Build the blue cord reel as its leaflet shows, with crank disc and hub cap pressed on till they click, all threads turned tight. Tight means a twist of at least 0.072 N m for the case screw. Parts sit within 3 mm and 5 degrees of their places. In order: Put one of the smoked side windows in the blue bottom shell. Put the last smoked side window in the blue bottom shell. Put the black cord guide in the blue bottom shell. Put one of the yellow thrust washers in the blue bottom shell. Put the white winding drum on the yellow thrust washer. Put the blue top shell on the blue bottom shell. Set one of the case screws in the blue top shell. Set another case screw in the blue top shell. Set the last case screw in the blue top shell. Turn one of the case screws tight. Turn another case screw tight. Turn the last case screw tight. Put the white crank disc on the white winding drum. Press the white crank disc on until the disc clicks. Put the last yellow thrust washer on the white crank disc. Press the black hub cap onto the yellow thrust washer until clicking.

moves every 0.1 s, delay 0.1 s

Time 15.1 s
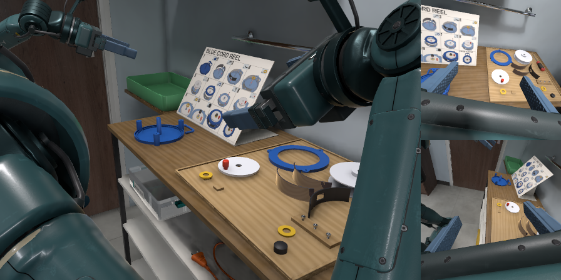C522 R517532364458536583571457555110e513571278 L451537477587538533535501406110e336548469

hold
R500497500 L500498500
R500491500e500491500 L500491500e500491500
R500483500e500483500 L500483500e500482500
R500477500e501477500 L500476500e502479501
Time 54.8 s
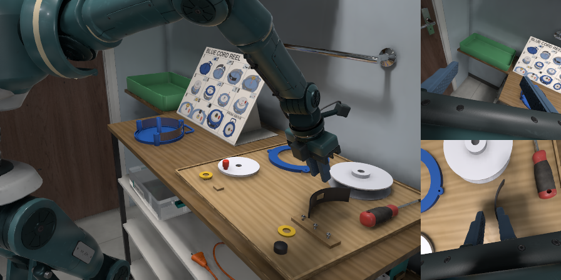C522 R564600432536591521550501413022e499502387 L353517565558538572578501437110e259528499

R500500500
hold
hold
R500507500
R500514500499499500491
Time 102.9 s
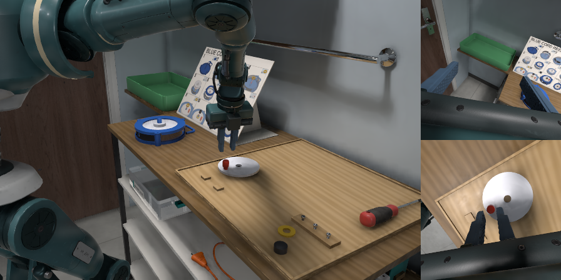C522 R512599467495598519596499528021e505505396 L353517565558538572578501437110e259528499

R526502459495481498500
R525502460495482498500
R526501460495482497500
R526501459495481497500
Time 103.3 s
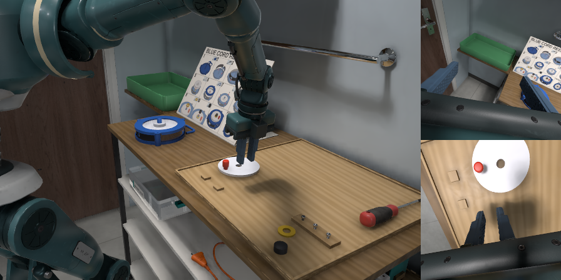C522 R524599448494599511583499556021e501498391 L353517565558538572578501437110e259528499

R526501460496481497500e494498491
R527501460496482497500e494500490
R527501460496482496500
R527501459496482496500
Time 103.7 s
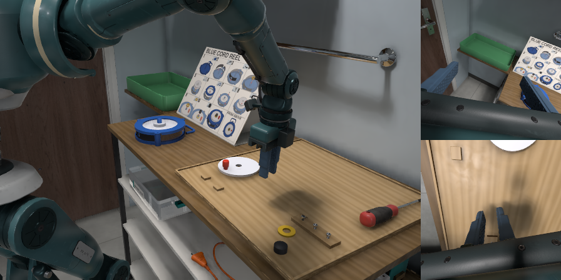C522 R534600433495600505568500573021e499498389 L353517565558538572578501437110e258528499

R527502459496483496500
R525507463497486497500
R522512467498490498500
R516514476499494499500
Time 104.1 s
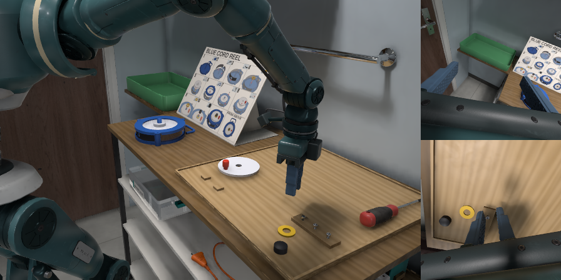C522 R545601417499600501550500587021e498499386 L353517565558538572578501437110e258528499

R511513484
R505508492
hold
hold
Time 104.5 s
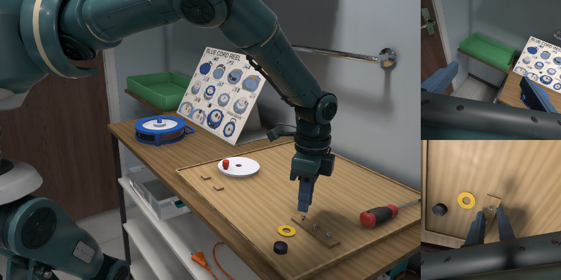C522 R549606411500600500547500588021e499502387 L353517565558538572578501437110e258528499

hold
hold
R500507501
R500514501500500500497
R501517501
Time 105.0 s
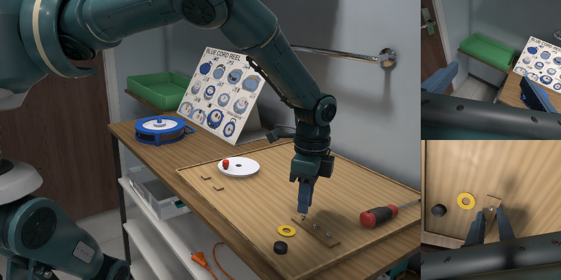C522 R549608411500600500547500588020e500503387 L353517565558538572578501437110e258528499

R500515500
R500509500
hold
hold
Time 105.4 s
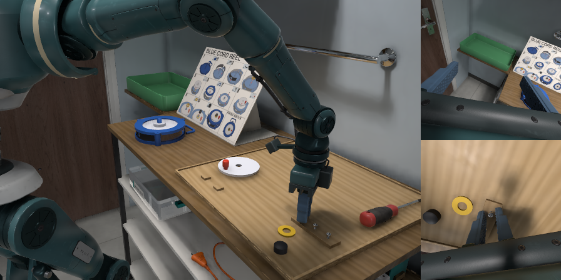C522 R549613411500600500547500588018e502506390 L353517565558538572578501437110e258528499

R500499500500500500482
hold
hold
hold
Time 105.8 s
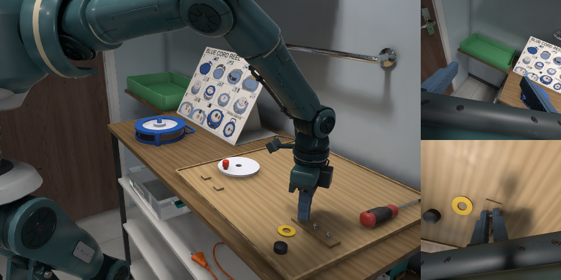C522 R549613411500600500547500588008e502506390 L353517565558538572578501437110e258528499

hold
hold
R500495500
R500490500
R500484499e493494492
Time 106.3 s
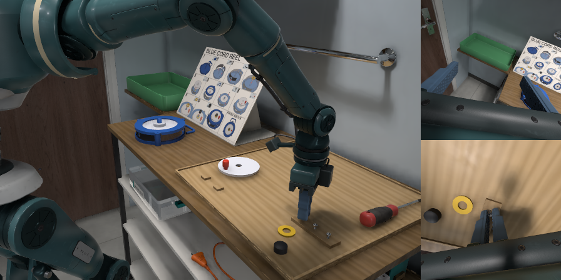C522 R549611411500600500547500588008e502505389 L353517565558538572578501437110e258528499

R500481500
R500481500
R500486500
R500492500
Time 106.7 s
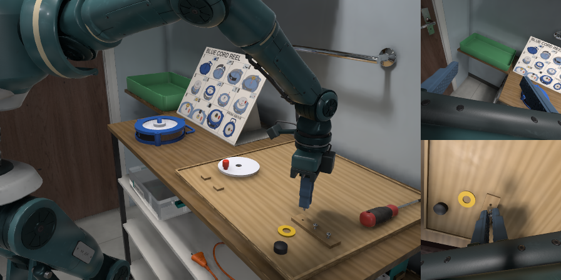C522 R549604411500600500547500588008e499502386 L353517565558538572578501437110e258528499

hold
hold
hold
R496494505500496500500
R491488511500490500500
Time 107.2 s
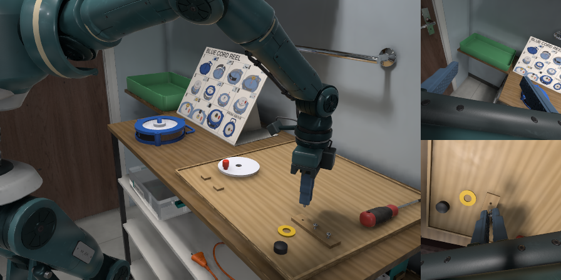C522 R549602411500600500547500588008e498501386 L353517565558538572578501437110e258528499

R483484521500484500500
R476484531500479500500
R470487538500477500500
R466492541501478500500
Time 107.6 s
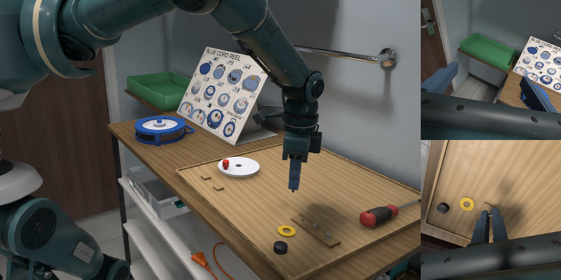C522 R541596422500600500523500597008e495496385 L353517565558538572578501437110e258528499

R465496543501478501500
R465499544500478501500e507505505
R465500544500477501500
R464500544501477500500
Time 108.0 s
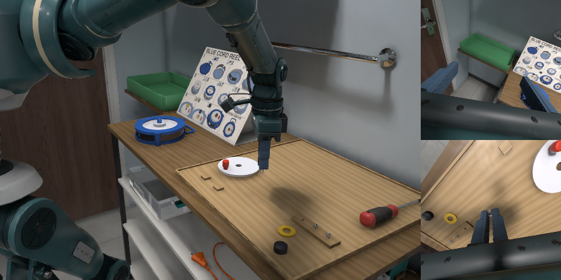C522 R526595439500600499490501600008e498497387 L353517565558538572578501437110e258528499

R464500544501477500500
R464499544500477500500
R464499544500476501500
R464500544500476501500
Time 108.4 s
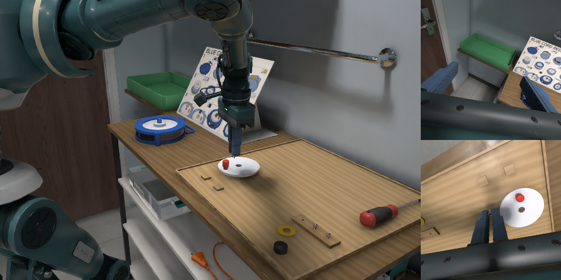C522 R513594455500600499461501592008e503502393 L353517565558538572578501437110e258528499

R464500544500477500500
R465500543501477500500
R464499544501477500500
R465499543500477500500
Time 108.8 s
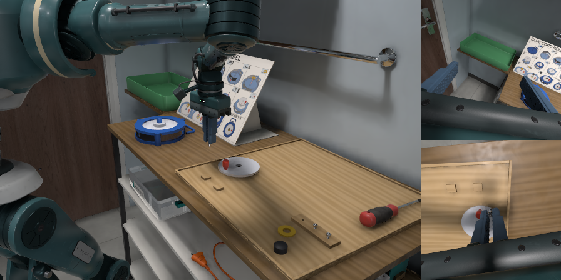C522 R498595473499600499432500573008e510516405 L353517565558538572578501437110e258528499

R464499543500476500500
R465500543500477500500
R464499544500477500500e497535555
R464500543500477499500
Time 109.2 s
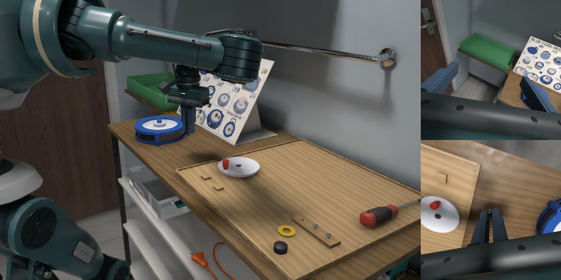C522 R483594491499600499411500545008e513534424 L353517565558538572578501437110e258528499

R464500543500476499500
R465500542500476500500
R467500540500478500500
R469502537500480499500
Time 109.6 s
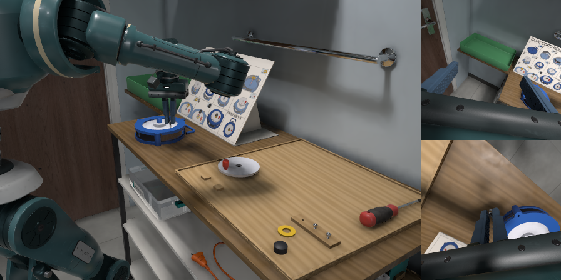C522 R468595509500600498401500512008e508545448 L353517565558538572578501437110e258527499

R476509528501485499500
R485517517501490500500
R494521508
R499520502
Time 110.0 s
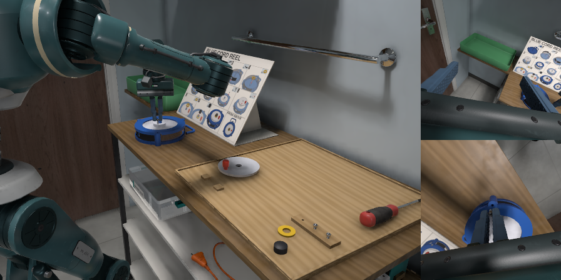C522 R458598522501600498401500489008e500549463 L353517565558538572578501437110e258527499

R500513500500500500500
hold
hold
hold
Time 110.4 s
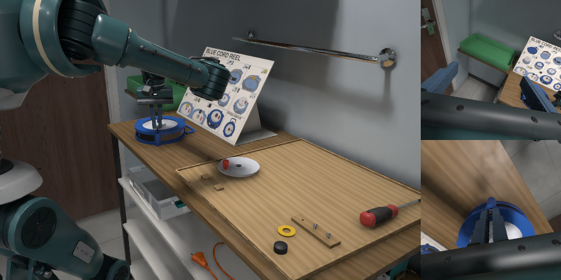C522 R458604522500600498401500488008e499551463 L353517565558538572578501437110e258527499

hold
R500500499501500500500
R500501498502500501500
R500503498
R500504499
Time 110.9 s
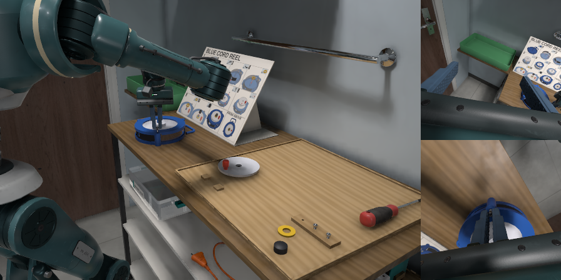C522 R458604522500600500401500488008e500551462 L353517565558538572578501437110e258527499

R500503500
hold
hold
R499500501
hold
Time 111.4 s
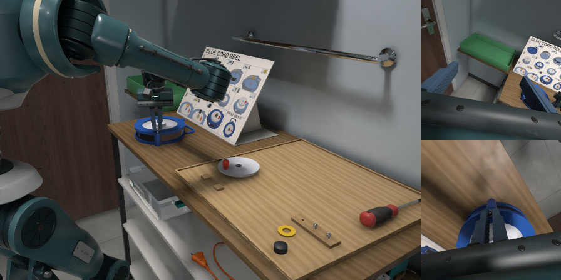C522 R458605522500600500401500488008e500552461 L353517565558538572578501437110e258527499

R499502501
R499504501
R500506500
R500506500
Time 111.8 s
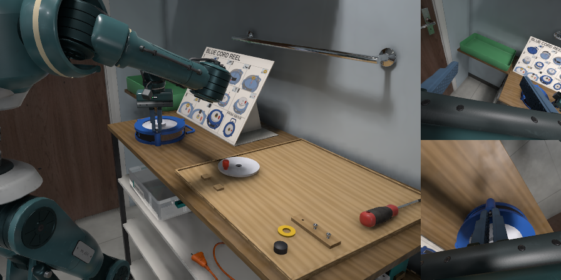C522 R457606522500600500401500488008e500552462 L353517565558538572578501437110e258527499

R500504500
hold
hold
R500502500500524500500
R500502500500548501500
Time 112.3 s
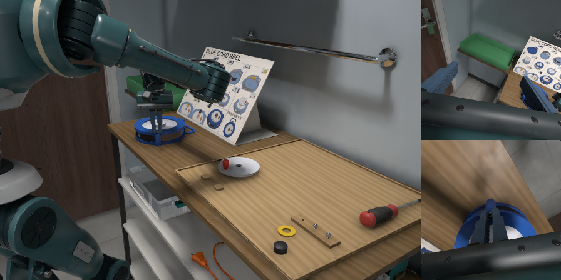C522 R457607522500600500400500491008e499553461 L353517565558538572578501437110e258527499

R500501500500558501500
R500501500500559501500
R499501501500560501500
R499501501500560502500
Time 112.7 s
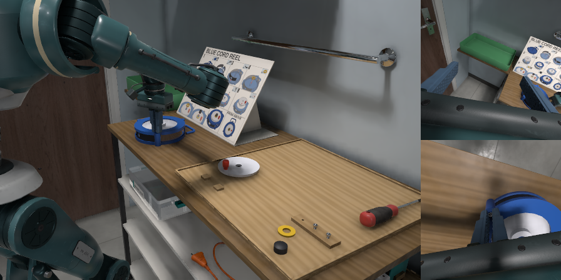C522 R457607522501600500427501568008e497557461 L353517565558538572578501437110e258527499

R500501500501560502500e493515496
R500501500501559501500
R500501500500560501500
R500501500500560502500
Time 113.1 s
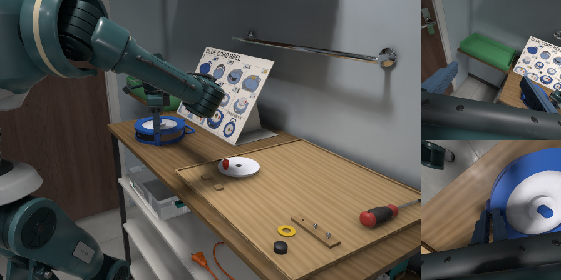C522 R457607522501600500504500600008e494563459 L353517565558538572578501437110e258528499

R500501500500560502500
R500501500500559501500
R500501500500559501500e495506499
R500500500500559501500e501499500
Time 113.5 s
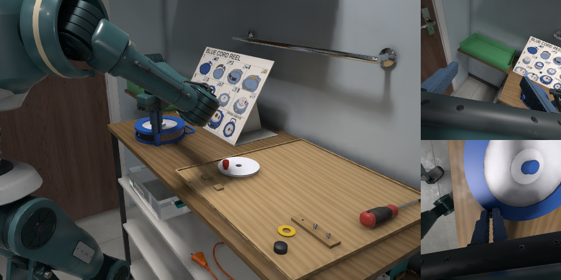C522 R457608522500600500572500569008e492567458 L353517565558538572578501437110e258528499

R500500500500560501500
R501500500500559501500e500500499
R500500500500559502500e500500499
R500500500500559502500e501498500
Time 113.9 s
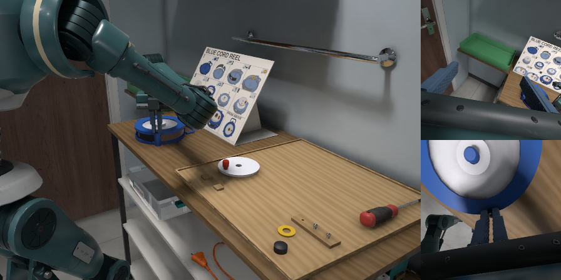C522 R457608522500600500600500490008e491567458 L353517565558538572578501437110e258528499

R500500500500559502500e500500500
R500500500500558501500e500500500
R500500500500559501500e501499500
R500500500500559501500e499500500
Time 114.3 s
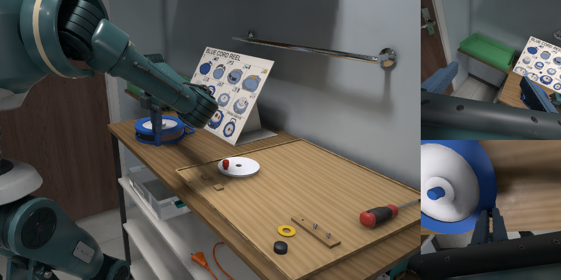C522 R457608522500600500558500418008e492567458 L353517565558538572578501437110e258528499

R500500500500560502500e501499500
R500500500500556502500
R500500500499535501500
hold
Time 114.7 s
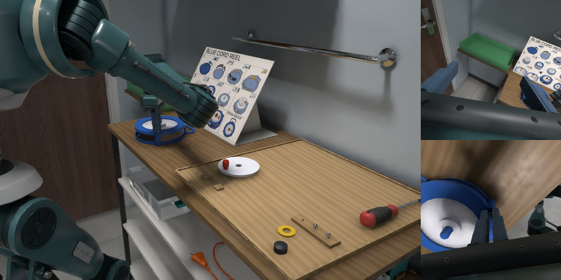C522 R457608522500600500470500404008e491568458 L353517565558538572578501437110e258528499

R500500500500502500500
hold
hold
R500500500500500500510
hold
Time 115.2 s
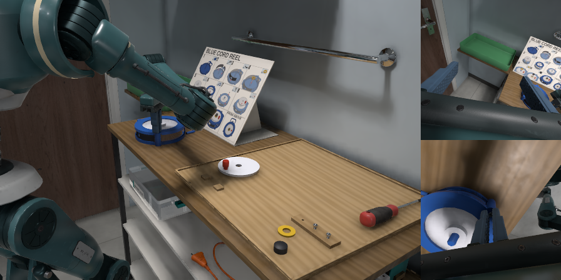C522 R457608522500600500466500406008e491568458 L353517565558538572578501437110e258528499

hold
hold
hold
hold
R500491499
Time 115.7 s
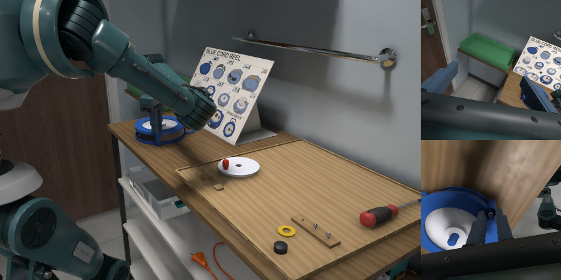C522 R457608522500600500466500406018e491568458 L353517565558538572578501437110e258528499

R503483496500499500503e507491500
R511480487500492500500e519480492
R519483476500484500500e527475479
R528489466500479500500
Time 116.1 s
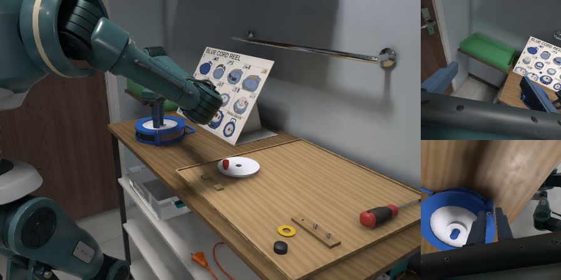C522 R461600517500600500477500403019e498561454 L353517565558538572578501437110e258527499

R533495459500476500500
R536500456500475500500
R536501455500474499500
R536501455500473499500
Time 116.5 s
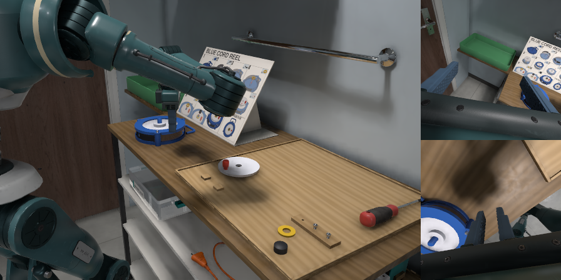C522 R476599499500600500513500401021e509549432 L353517565558538572578501437110e258527499

R536501456500473500500
R536501456499474500500
R536500456500474499500
R536500456500473499500
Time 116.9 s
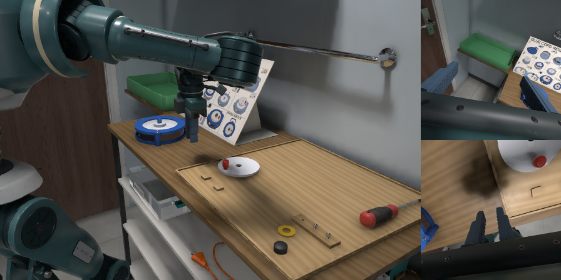C522 R489599483500600500545500411021e512533416 L353517565558538572578501437110e258527499

R537500454500473499500
R536501454500473499500
R537501455500473499500
R536501455499473499500
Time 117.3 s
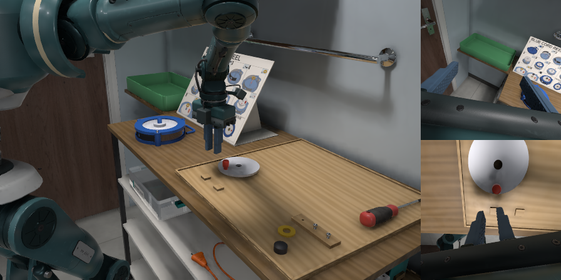C522 R504599464500600500576500435021e508505404 L353517565558538572578501437110e258527499

R536500456499473499500e485473487
R536500456499473500500e486481486
R536501455500473500500e487487487
R535501455500473499500e489493487
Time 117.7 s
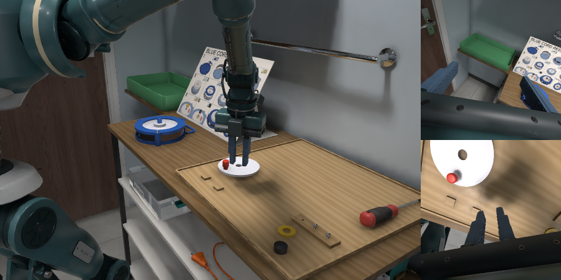C522 R519599446500600500595500468021e502492398 L353517565558538572578501437110e258527499

R535500455499472499500e491498485
R535500456499472499500e493504485
R535501456499473499500
R535501456499473500500
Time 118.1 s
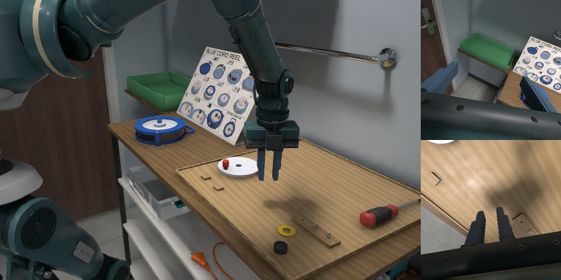C522 R534599427500600500600500507021e498490392 L353517565558538572578501437110e258527499

R535502457499475500500
R532507460499479500500
R529512464499483499500
R521514474499490499500
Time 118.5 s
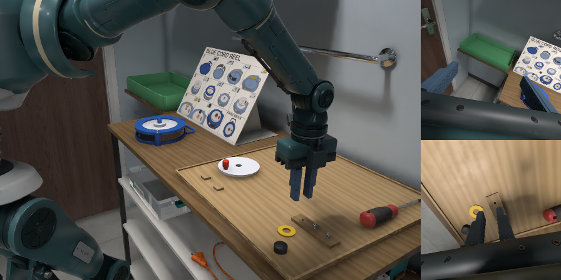C522 R548601410499600500592500538021e498496387 L353517565558538572578501437110e258528499

R513513484
R506508492
hold
R501500500
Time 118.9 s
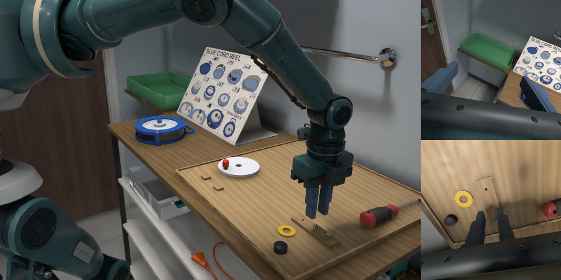C522 R553605404500600500590500543021e500502388 L353517565558538572578501437110e258528499

hold
hold
hold
R500507501
R500515501
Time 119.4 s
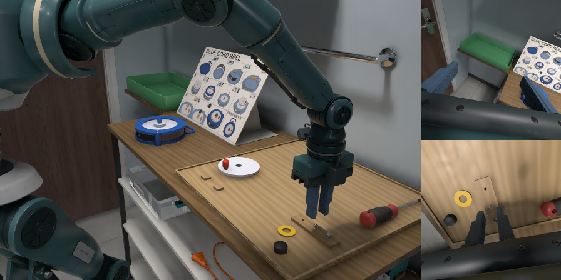C522 R554605404500600500590500543021e500502388 L353517565558538572578501437110e258528499

R500518501
R500515500
R500509501
hold
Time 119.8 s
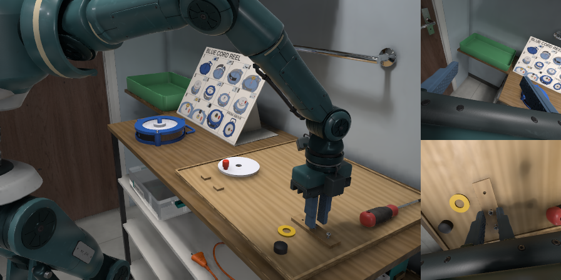C522 R554612404500600500590500543021e502506391 L353517565558538572578501437110e258528499

hold
R500499500500500500479
hold
hold
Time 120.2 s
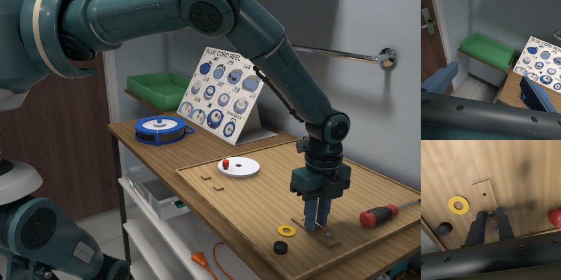C522 R554612404500600500590500543018e502506391 L353517565558538572578501437110e258528499

hold
hold
hold
hold
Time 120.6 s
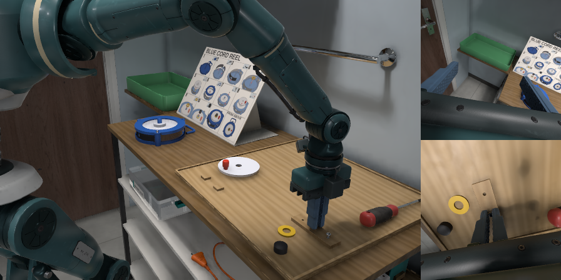C522 R554612404500600500590500543008e502506391 L353517565558538572578501437110e258528499

hold
R500496500
R500490500
R500483500
R500480499e492491491
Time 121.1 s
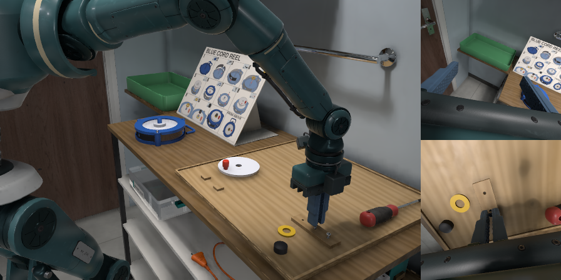C522 R554609404500600500590500543007e502505390 L353517565558538572578501437110e258528499

R500482499
R500486500
R500492500
hold
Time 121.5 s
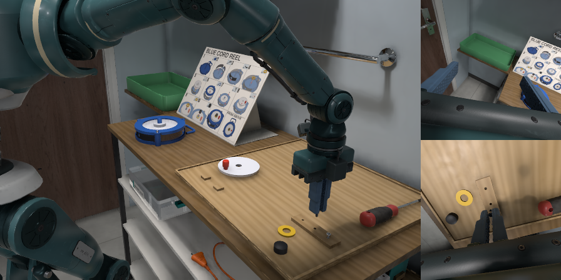C522 R554602404500600500590500543007e499501387 L353517565558538572578501437110e258527499

hold
hold
R497494506500496500500
R494488513500490500500
R488483524500484500500
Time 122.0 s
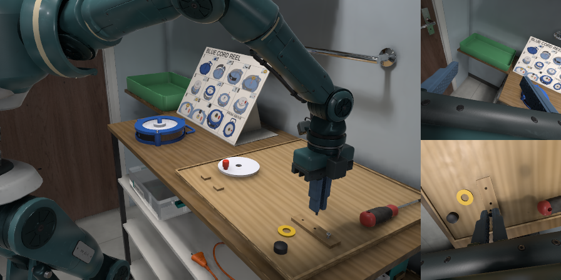C522 R553601405500600500589500545007e498500387 L353517565558538572578501437110e258527499

R482483535500480501500
R477487544500478501500
R475492548501479500500
R475497551501479500500
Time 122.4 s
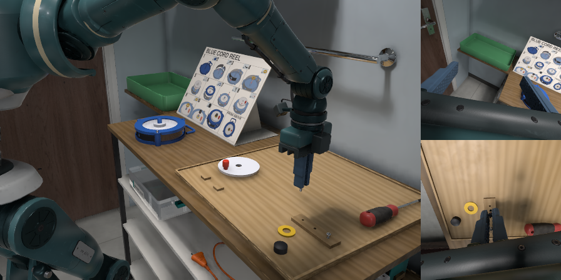C522 R545594421500600499571500571007e497495387 L353517565558538572578501437110e258527499

R475499551501479500500
R474500552501478500500
R474500551500478500500
R474500551500477500500
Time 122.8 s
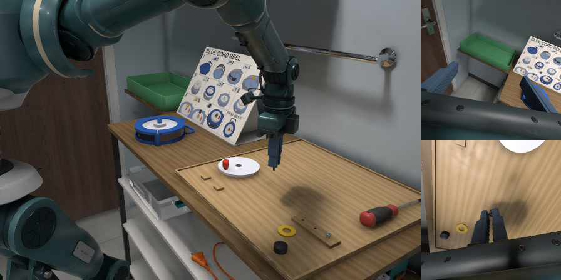C522 R535594439500600500549500587007e500496390 L353517565558538572578501437110e258527499

R474500551501477500500
R474499551501477500500
R474499551500478500500
R473500552500478500500
